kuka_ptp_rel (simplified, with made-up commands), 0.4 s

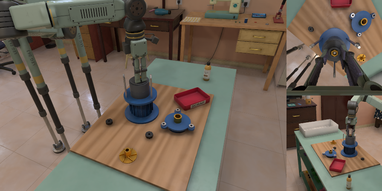R joints 55 108 -83 118 -71 87 2, 638 51 201, 0 0 -100, 88 -47 0, 34. Torso joints 572. Base. Camera 1096 -421 572, -56 59 -58, 76 65 -6

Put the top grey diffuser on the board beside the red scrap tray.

PTP_REL {A1 0.13, A2 0.90, A3 1.53, A4 -0.76, A5 1.52, A6 1.11, A7 -0.43}
GRIP(0.2)
